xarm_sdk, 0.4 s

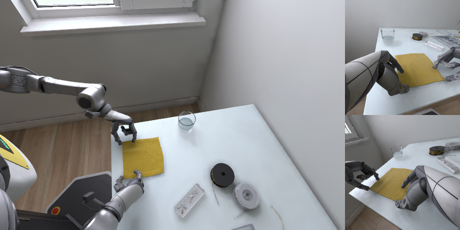R 259 -196 766, 40 60 -69, 82 -57 -2, 24, tips 14 22 134, 16 79 136, 7 47 80, -11 43 71. L 367 -91 768, -43 -44 -79, -73 68 3, 24, tips 14 -23 134, 16 -79 135, 7 -47 80, -10 -43 71. Camera 184 -406 1424, 52 27 -81, 53 -85 5
right.set_servo_cartesian([258.6, -196.0, 765.9, -178.1, -46.3, 53.7])
right.set_gripper_position(198)
right.move_thumb(13.9, 22.4, 134.1)
right.move_index(16.2, 78.5, 135.6)
right.move_middle(6.6, 47.1, 80.1)
right.move_ring(-10.9, 43.4, 71.4)
left.set_servo_cartesian([366.5, -90.9, 767.9, 178.0, -38.0, -131.7])
left.set_gripper_position(197)
left.move_thumb(14.0, -22.8, 134.4)
left.move_index(16.4, -79.0, 135.2)
left.move_middle(6.8, -47.0, 80.2)
left.move_ring(-10.4, -43.3, 71.4)

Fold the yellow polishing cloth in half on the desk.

right.set_servo_cartesian([259.4, -194.1, 753.2, -178.0, -46.1, 53.6])
right.set_gripper_position(197)
right.move_thumb(13.4, 22.9, 134.5)
right.move_index(16.5, 78.1, 135.5)
right.move_middle(6.6, 47.1, 80.4)
right.move_ring(-10.9, 43.3, 70.7)
left.set_servo_cartesian([364.5, -92.5, 754.7, 178.1, -37.9, -131.6])
left.set_gripper_position(199)
left.move_thumb(14.1, -22.8, 134.5)
left.move_index(16.7, -78.8, 135.4)
left.move_middle(6.8, -47.0, 80.5)
left.move_ring(-10.4, -43.7, 71.3)
